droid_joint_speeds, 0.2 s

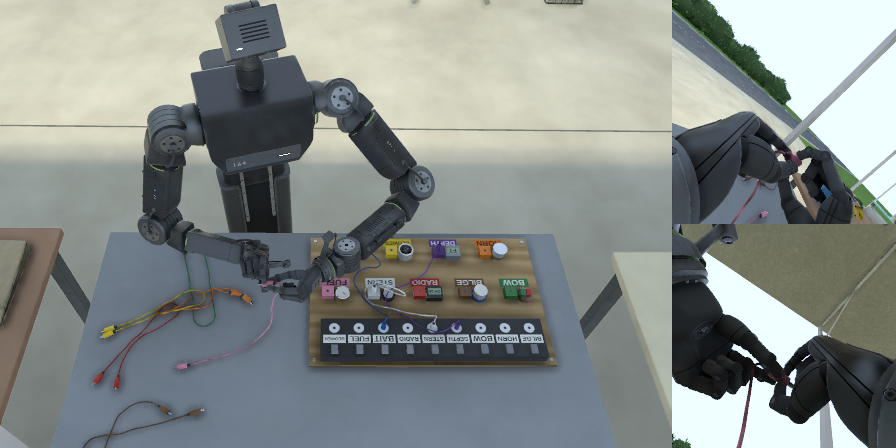R joints 2 20 -46 112 -119 -61 108, 462 -85 288, 99 -11 10, -11 0 99, 3, tips 15 28 90, 15 48 92, 6 37 53, -8 36 48, -18 35 43. L joints 40 36 -63 107 132 -10 6, 458 -66 284, -29 -96 0, -95 29 -8, 2, tips 12 -29 105, 13 -49 106, 5 -37 55, -8 -35 49, -18 -34 45. Torso joints 813. Base. Camera 1162 -169 1436, -57 21 -79, 31 95 3

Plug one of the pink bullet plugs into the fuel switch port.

[0.00, 0.00, 0.00, 0.00, 0.00, 0.00, 0.00, 0.96, -0.001, -0.025, 0.007, -0.003, 0.026, 0.010, 0.000, 0.000, 0.000, 0.000, 0.000, 0.000, 0.000, -0.004, 0.005, 0.00, 0.00, 0.00, 0.00, 0.00, 0.00, 0.00, 1.00, 0.000, -0.005, 0.001, 0.000, 0.000, 0.000, 0.000, 0.000, 0.005, 0.000, 0.000, 0.000, 0.000, 0.000, 0.000, 0.000, 0.000, 0.000, 0.00]
